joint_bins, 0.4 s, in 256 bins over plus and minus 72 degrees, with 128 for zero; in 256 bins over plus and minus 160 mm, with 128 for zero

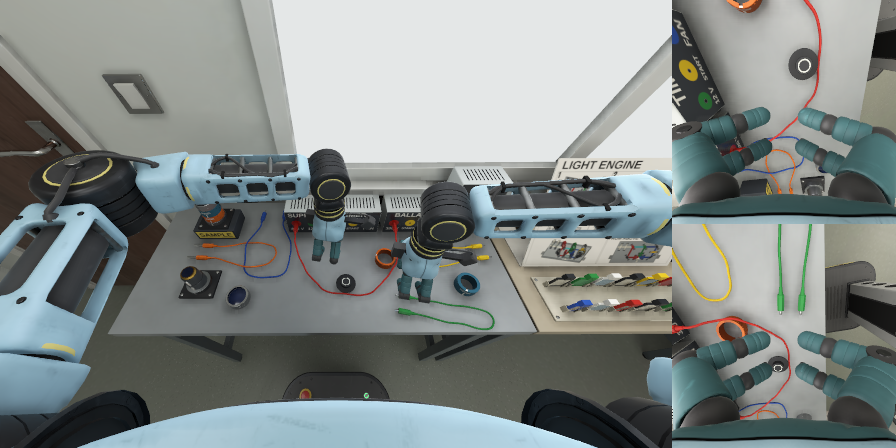R joints 107 53 -116 134 89 -75 -91, 339 -161 126, 0 0 -100, -98 17 0, 23, tips 19 -19 109, 19 20 109, -19 19 109, -19 -20 110. L joints 90 20 -96 100 88 -83 70, 420 9 126, 0 0 -100, -98 18 0, 23, tips 19 20 109, 19 -20 109, -19 -20 109, -19 19 109. Torso joints 678. Base. Head 0 52. Camera 129 -5 591, 61 0 -79, 0 -100 0

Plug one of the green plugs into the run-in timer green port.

128 127 128 128 128 128 129 52 128 128 128 128 128 128 128 128 128 128 128 128 128 129 128 129 128 128 128 53 128 128 128 128 128 128 128 128 128 128 128 128 128 128 92 128 128 128
